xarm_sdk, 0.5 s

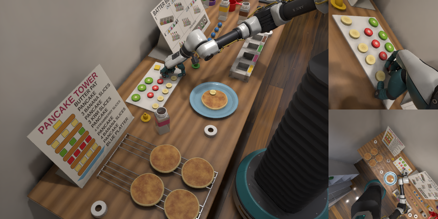R 412 -574 883, 0 0 -100, 87 -49 0, 25, tips 17 19 107, 16 75 108, 6 44 74, -10 40 66, -21 39 59. Base. Camera 902 197 1760, -31 -55 -77, -85 53 -4
arm.set_servo_cartesian([412.3, -573.7, 883.1, 180.0, 0.2, 60.8])
arm.set_gripper_position(224)
arm.move_thumb(16.7, 19.0, 106.5)
arm.move_index(16.4, 74.8, 108.0)
arm.move_middle(6.1, 43.7, 74.4)
arm.move_ring(-9.7, 39.9, 66.0)
arm.move_little(-21.5, 39.0, 59.4)
base.move(0.0, 0.0, 0.0)

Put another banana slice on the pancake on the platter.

arm.set_servo_cartesian([411.1, -572.6, 864.2, 180.1, 0.1, 61.2])
arm.set_gripper_position(134)
arm.move_thumb(17.2, 24.8, 106.6)
arm.move_index(17.4, 64.4, 107.6)
arm.move_middle(6.1, 43.7, 74.0)
arm.move_ring(-9.8, 40.0, 65.4)
arm.move_little(-20.6, 38.9, 59.1)
base.move(-0.2, 0.0, 0.0)
